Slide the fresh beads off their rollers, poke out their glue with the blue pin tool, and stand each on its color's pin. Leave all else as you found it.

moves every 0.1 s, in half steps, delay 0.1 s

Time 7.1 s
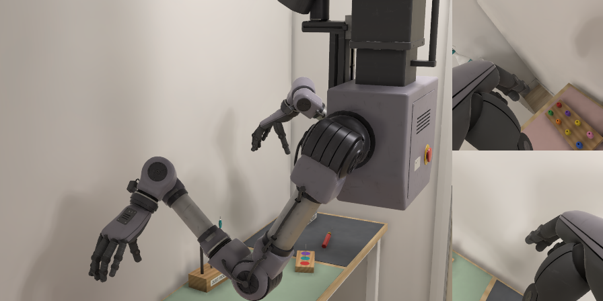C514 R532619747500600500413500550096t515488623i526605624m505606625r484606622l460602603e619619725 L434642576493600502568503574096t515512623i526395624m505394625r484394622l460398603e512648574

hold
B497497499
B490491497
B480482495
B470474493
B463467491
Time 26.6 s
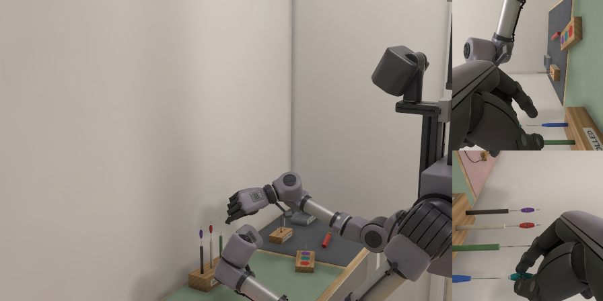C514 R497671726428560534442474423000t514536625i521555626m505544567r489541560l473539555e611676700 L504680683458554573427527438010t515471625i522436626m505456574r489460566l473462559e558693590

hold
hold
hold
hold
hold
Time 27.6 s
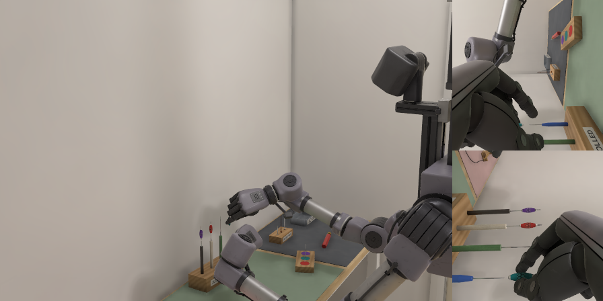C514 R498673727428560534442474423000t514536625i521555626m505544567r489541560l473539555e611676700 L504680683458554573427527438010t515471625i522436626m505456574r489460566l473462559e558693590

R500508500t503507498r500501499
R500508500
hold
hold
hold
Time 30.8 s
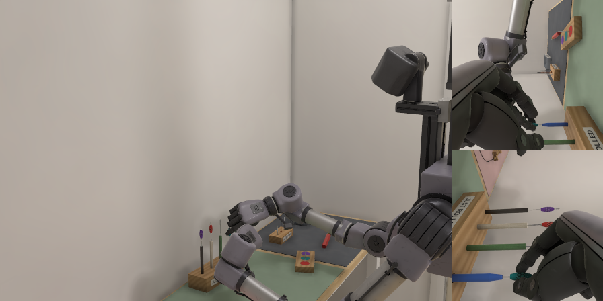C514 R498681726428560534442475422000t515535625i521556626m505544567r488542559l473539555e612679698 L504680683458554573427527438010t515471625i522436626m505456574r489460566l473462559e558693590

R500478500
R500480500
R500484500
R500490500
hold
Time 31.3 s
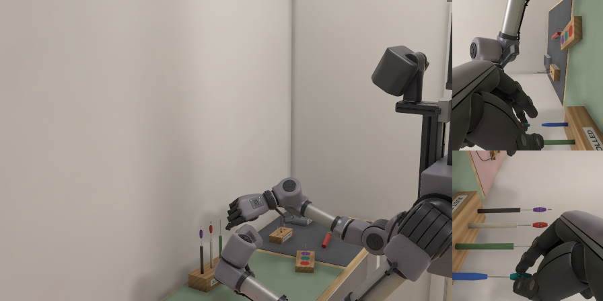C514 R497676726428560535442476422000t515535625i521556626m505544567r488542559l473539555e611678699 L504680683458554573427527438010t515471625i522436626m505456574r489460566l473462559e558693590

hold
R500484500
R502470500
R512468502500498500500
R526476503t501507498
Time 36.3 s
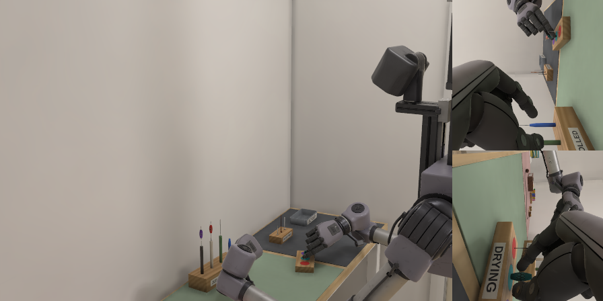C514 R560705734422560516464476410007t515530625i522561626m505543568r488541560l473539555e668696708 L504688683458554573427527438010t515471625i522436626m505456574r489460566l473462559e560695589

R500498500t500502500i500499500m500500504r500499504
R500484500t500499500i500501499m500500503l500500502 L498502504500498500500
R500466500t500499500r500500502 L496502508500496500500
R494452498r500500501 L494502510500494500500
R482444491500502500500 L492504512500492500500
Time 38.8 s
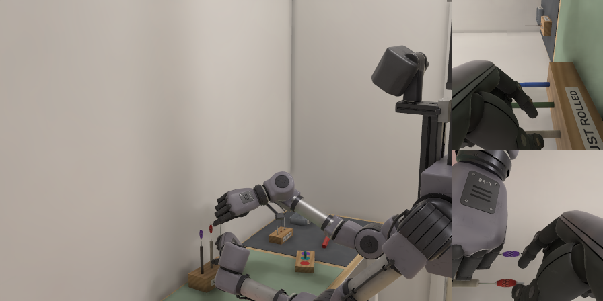C514 R488665704428560534443474422009t515529624i522564625m505543574r489540566l473538559e603675686 L488694701441555559445527421010t515471625i522436626m505456574r489460566l473462559e558688603

hold
hold
R492510504 L492506508
R484518508 L484512514500498500500
R480518509 L481512517
R482518509 L483510518
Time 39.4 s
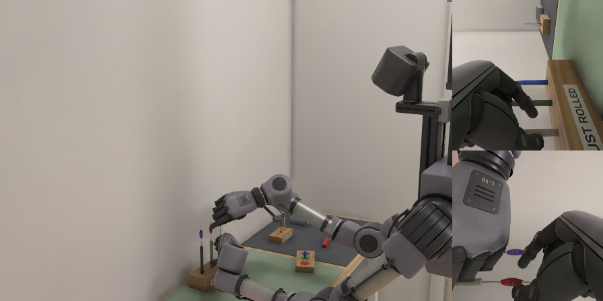C514 R486667704427560534443474422009t515529624i522564625m505543574r489540566l473538559e602674686 L486695703441555559446527421010t515471625i522436626m505456574r489460566l473462559e557686604

R486514508 L488508514
R492508504 L492506508
R496504502
hold
L500500500
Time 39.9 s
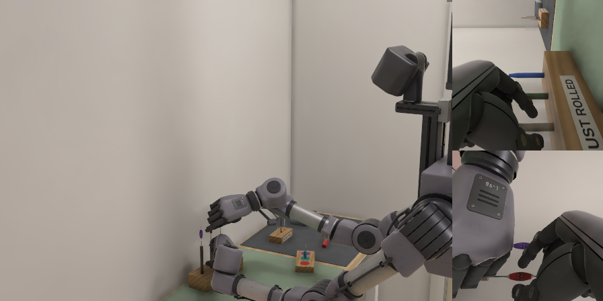C514 R483670706427560534443474422009t515529624i522564625m505543574r489540566l473538559e601672687 L483697706441555559446527420010t515471625i522436626m505456574r489460566l473462559e555683607

Rt500502500 Lt500496500i500502500
Rt501505500i500496500 Lt500493500i499505500
Li499505500
Rt500505500i500496500 Lt500493500i499506500
Rt500504500i500496500 Lt500499500i499506500
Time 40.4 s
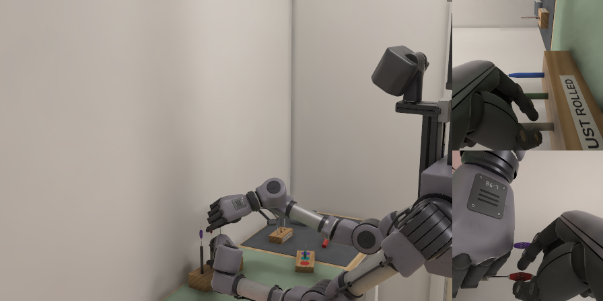C514 R483670706427560534443474422004t515533624i522561625m505543574r489540566l473538559e601672687 L483697706441555559446527420002t515466625i521441626m505456574r489460566l473462559e555683607

Rt500499500i500496500 Lt501499499i500506500
Ri500496500 Li500507500
Ri500496500 Lt501492498i500504498
Ri500495500 Lt501489498i500505497m500500497r500500497l500500498
Rt500502500i500499500
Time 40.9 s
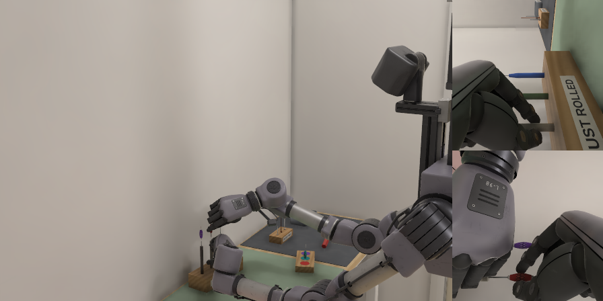C514 R483670706427560534443474422002t515533625i521556626m505543574r489540566l473538559e601672687 L483697706441555559446527420000t515465625i521446626m505456574r489460566l473462559e555683607

Rt501507498i500496498m500500499r500500499l500500499 Lt501492498m500500497r500500497l500500497
Ri500497498m500500497r500500497l500500497 Li499506498m500500497r500500497
Rt501507498i500495498 Lm500500497l500500498
Rm500500497r500500497l500500498
Rt500505499m500500497r500500497l500501498 Lm500500498r500499499l500499499
Rm500500497r500501498
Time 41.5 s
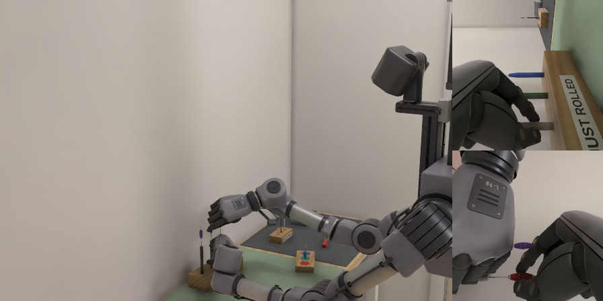C514 R483670706427560534443474422000t515535624i521555625m505543571r489540563l473538556e601672687 L483697706440555559446527420000t514464625i521445626m505456568r489460561l473462555e555683607

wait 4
Rt501505499m500500499r500501499l500500499
hold
hold
R500486500
R500470500
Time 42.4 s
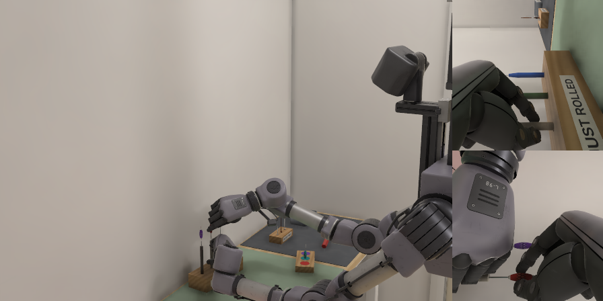C514 R483670706428560534443474422000t515535624i521555625m505543567r488542560l473539554e601672687 L483697706440555559446527420000t514464625i521445626m505456567r488459560l473462555e555683607

R500450500
R500440502 Lt502494498i500505498l500500499
R508458512 Lt501498500i500502500l500500499
R515482522 Lt500501500i500499500l500500501
R525494535 Ll500500501
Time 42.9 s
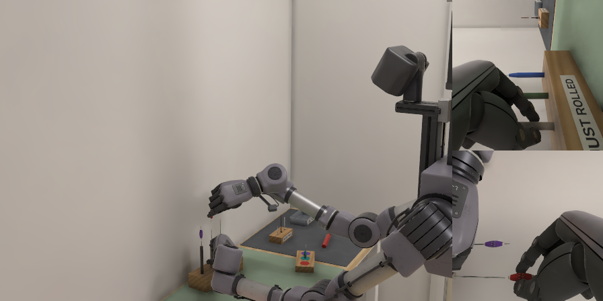C514 R484659708427560534443474422000t514535624i521555625m505543567r488542560l473539554e599668690 L483697706441555559446527420000t514465625i521444626m505456567r488459560l473462554e555683607

R531492543 L502500500t500501500i500499500
R533490549 L510498492t500501500i500499500
R534490553 L519494481t500503500i500497500
R535492551 L531492463500504500500t501506499i501494499m500500502r500500502l500500501
R529498541 L537486449500508500500i501494499m500500504r500501504l500501503
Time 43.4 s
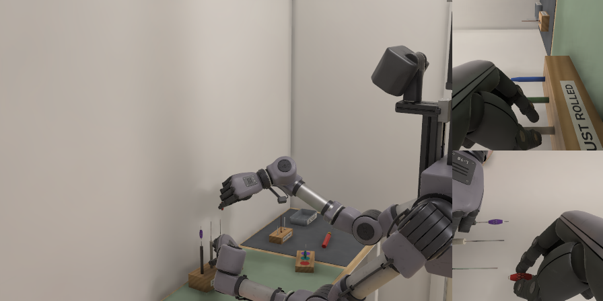C514 R493656720427560534443474422000t514535624i521555625m505543567r488542560l473539554e604669698 L486696703441555559446527421003t514467625i521442626m505456567r488459560l473462555e557686605

R521508533 L530478433500516500500t501503500i500496500m500500505r500501504
R513522520 L516470424500526500500m500500504r500501503l500501503
R506536512 L502468422500530500500t500499500m500500503r500500502
R502546506 L496466426500532498500l500500501
R502548502 L494468428500534498500r500500501
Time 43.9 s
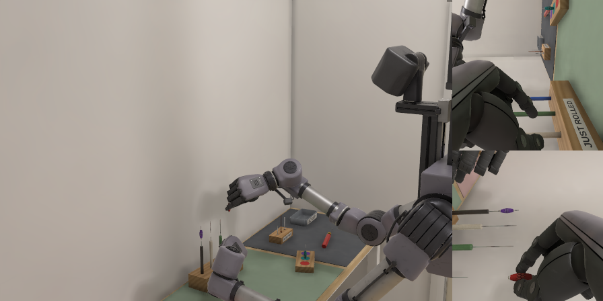C514 R497662727427560534443474422000t514535624i521555625m505543567r488542560l473539554e608672702 L492689685453554570431527433010t515471625i522436626m505456573r489460565l473463559e556691592

R500546500 L494468430500534500500
R498534498 L494470436500530500500
R500524500t502505498 L494472442500526500500
R500512500 L495478456500520500500
L497486472500514498500
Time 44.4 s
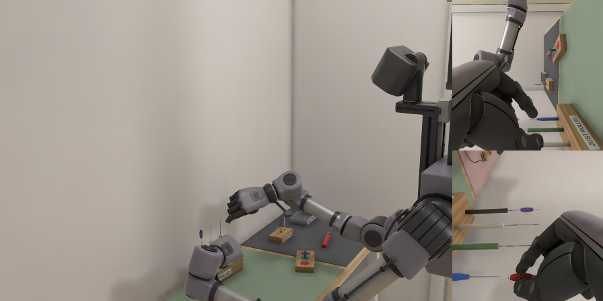C514 R497671727427560534443474422000t515535624i521555625m505543567r488542560l473539554e611676700 L492682668474554580415527454009t515471624i522437626m505456574r489460566l473463559e545684582

R500500500 L498492486500508500500
hold
hold
hold
hold
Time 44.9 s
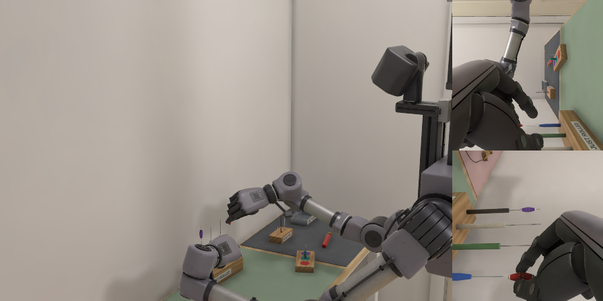C514 R497672727427560534443474422000t515535624i521555625m505543567r488542560l473539554e611676700 L492680665478554581413527458009t515471624i522437626m505456574r489460566l473463559e543682581

hold
R498504500
R498508498
R498510498
R500508500
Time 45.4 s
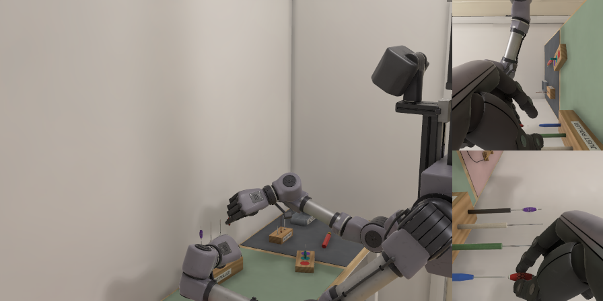C514 R497673727427560534443474422000t515535624i521555625m505543567r488542560l473539554e611676700 L492680665478554581413527458009t515471624i522437626m505456574r489460566l473463559e543682581

R500506500
R500506500
R500504500
hold
hold
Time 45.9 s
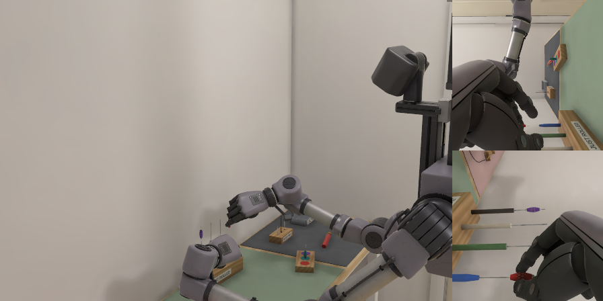C514 R497674727427560534443474422000t515535624i521555625m505543567r488542560l473539554e611677700 L492680665478554581413527458009t515471624i522437626m505456574r489460566l473463559e543682581

hold
R500504500
R500506500
R500508500
R500508500
R500508500
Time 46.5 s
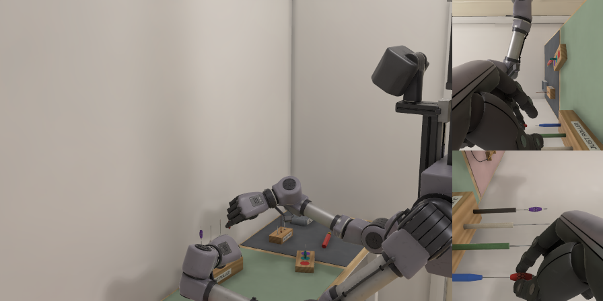C514 R497675727427560534443474422000t515535624i521555625m505543567r488542560l473539554e611677699 L492680665478554581413527458009t515471624i522437626m505456574r489460566l473463559e543682581

R500508500
R500508500
R500508500
R500508498
R500508498
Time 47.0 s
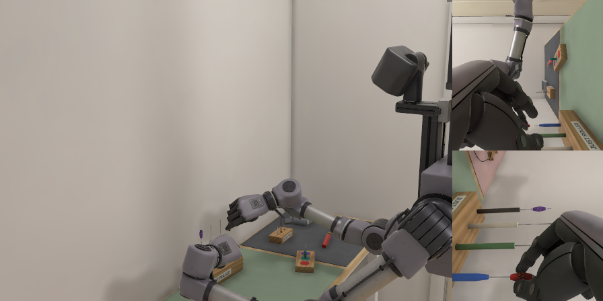C514 R497677727427560534443474422000t515535624i521555625m505543567r488542560l473539554e612677699 L492680665478554581413527458009t515471624i522437626m505456574r489460566l473463559e543682581

R500506500
R500506502
R500508502
R500508500
R500508500
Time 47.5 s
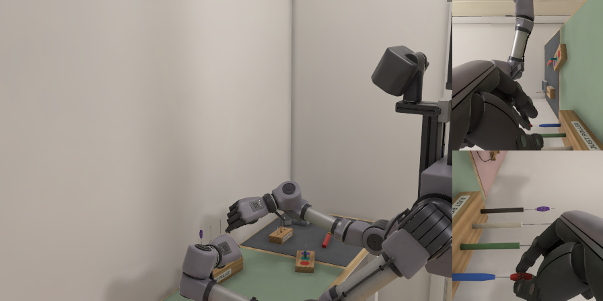C514 R497679727427560534443474422000t515535624i521555625m505543567r488542560l473539554e612678699 L492680665478554581413527458009t515471624i522437626m505456574r489460566l473463559e543682581

R500506500
R500506500
R500506500
hold
R500502500
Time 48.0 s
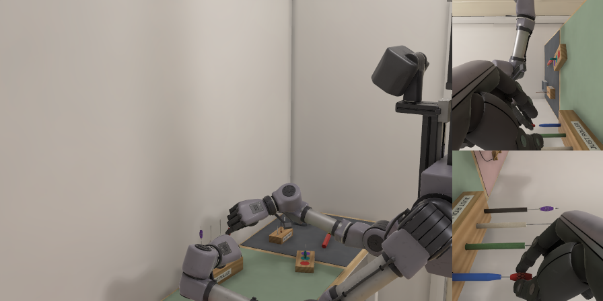C514 R497681727427560534443474422000t515535624i521555625m505543567r488542560l473539554e612679698 L492680665478554581413527458009t515471624i522437626m505456574r489460566l473463559e543682581

hold
hold
R500494500
R500488500
R500482500
R500480500
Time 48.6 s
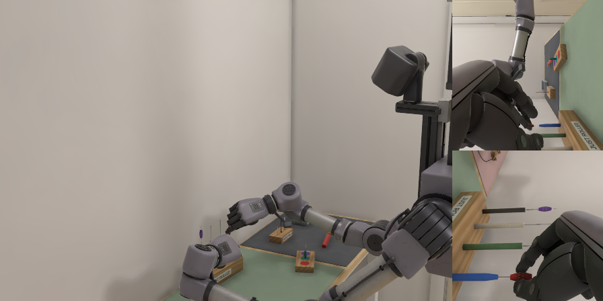C514 R497680727427560534443474422000t515535624i521555625m505543567r488542560l473539554e612678699 L492680665478554581413527458009t515471624i522437626m505456574r489460566l473463559e543682581

R500480500
R500484500
R500492500
hold
hold
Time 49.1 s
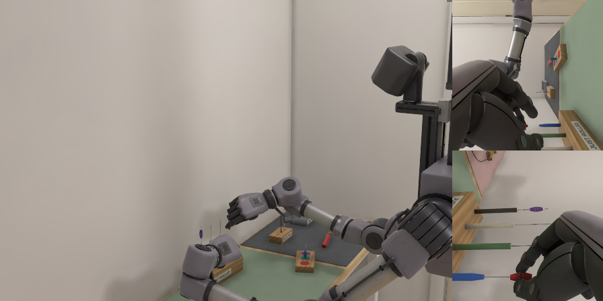C514 R497676727427560534443474422000t515535624i521555625m505543567r488542560l473539554e611677699 L492680665478554581413527458009t515471624i522437626m505456574r489460566l473463559e543682581

R500484500
R502470500
R510468500
R524476499
R548494497
